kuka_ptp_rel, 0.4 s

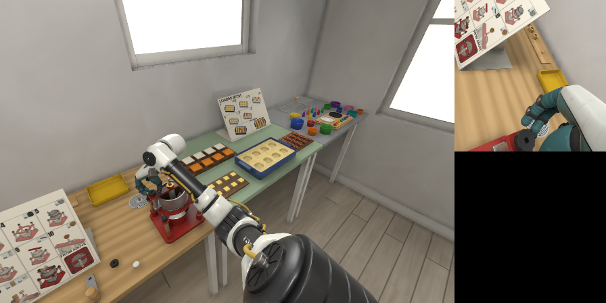R joints 30 33 92 45 -87 -18, 544 -381 219, -1 -1 -100, 92 38 -1, 35, tips 15 21 124, 24 72 126, 6 71 125, -9 40 60, -21 39 55. Torso joints 445. Base. Camera 37 -82 746, 43 -71 -56, -86 -52 0

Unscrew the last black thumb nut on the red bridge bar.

PTP_REL {A1 -0.04, A2 -13.86, A3 1.34, A4 -40.04, A5 -4.75, A6 37.20}
GRIP(33.5)
SET_thumb({thumb_x 0.0, thumb_y 1.4, thumb_z 0.0})
SET_ring({ring_x -0.9, ring_y -0.2, ring_z 5.4})
SET_little({little_x -0.2, little_y -0.4, little_z 2.7})
